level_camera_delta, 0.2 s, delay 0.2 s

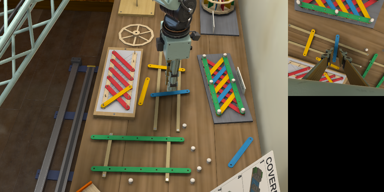R 95 1013 1018, -2 100 0, 14 0 -99, 22. Camera 1079, 0 73 69, 100 0 0

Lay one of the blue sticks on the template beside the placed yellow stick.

R499505501500500498500
